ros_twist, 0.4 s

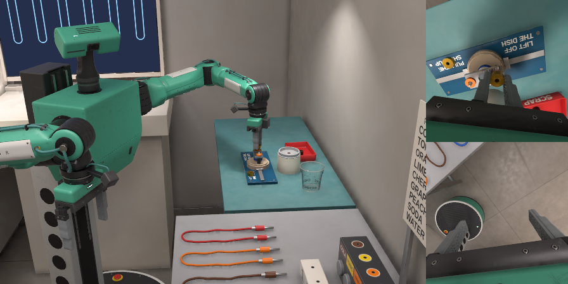R 423 -549 255, 0 0 -100, 0 -100 0, 110. L 515 391 90, 1 0 -100, 4 100 0, 23. Base. Camera 1022 -1252 812, -36 85 -38, 92 38 -2

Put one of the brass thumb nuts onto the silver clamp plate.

right_twist: {linear: {x: 0.000, y: 0.000, z: 0.000}, angular: {x: 0.00, y: 0.00, z: 0.00}}
right_gripper: {position: 0.110}
left_twist: {linear: {x: 0.001, y: 0.000, z: 0.002}, angular: {x: 0.00, y: 0.00, z: -0.78}}
left_gripper: {position: 0.000}
cmd_vel: {linear: {x: 0.000, y: 0.000}, angular: {z: 0.000}}
